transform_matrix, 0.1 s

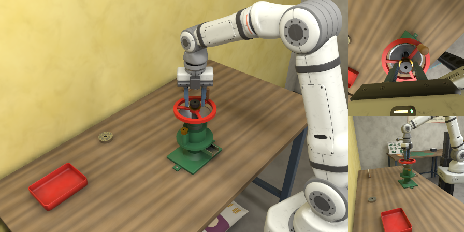R 166 -486 1057, 0 1 -100, -87 50 0, 42. Base. Camera 644 321 1709, -35 -72 -60, -89 46 -3
matrix: -0.497 -0.868 0.001 0.166 -0.868 0.497 0.007 -0.486 -0.006 0.003 -1.000 1.057; gripper: 0.042
base: 0.000 0.000 0.000

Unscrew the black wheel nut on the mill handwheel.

matrix: -0.864 -0.503 -0.005 0.166 -0.503 0.864 0.014 -0.486 -0.003 0.014 -1.000 1.057
